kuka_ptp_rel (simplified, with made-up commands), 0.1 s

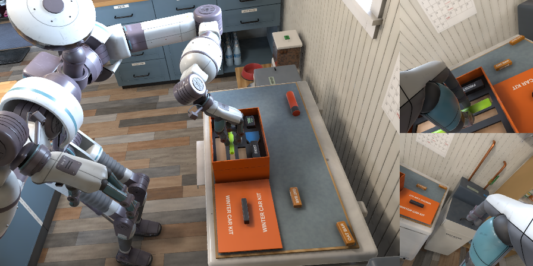R joints 16 76 62 129 91 -107 27, 426 -504 417, 0 -1 -100, 100 0 0, 119, tips 21 -14 152, 30 130 154, 6 130 155. L joints 116 30 -91 123 51 -95 109, 644 -41 154, 4 -12 -99, -96 -26 -1, 1, tips 21 -43 153, 24 -72 155, 9 -56 78. Torso joints 439. Base. Camera 801 -865 1018, -22 69 -69, 97 19 -13

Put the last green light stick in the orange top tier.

R: PTP_REL {A1 -0.01, A2 -0.09, A3 0.00, A4 -0.08, A5 -0.05, A6 -0.01, A7 -0.13}
L: PTP_REL {A1 -0.37, A2 -0.31, A3 -0.19, A4 -0.23, A5 -0.33, A6 -0.15, A7 0.24}
L: GRIP(0.0)
